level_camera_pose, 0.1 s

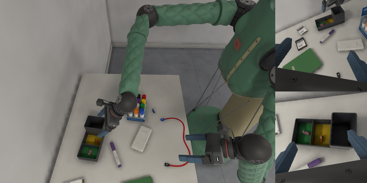R -175 752 406, -64 77 -7, -13 -1 99, 100. L 176 620 245, -87 46 20, 41 44 80, 110. Base. Camera 917, 0 78 63, 100 0 0
R456688352436577493487499599100 L544655311413546520541544580110 B500500500

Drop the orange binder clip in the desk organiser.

R458684354436576491485499599110
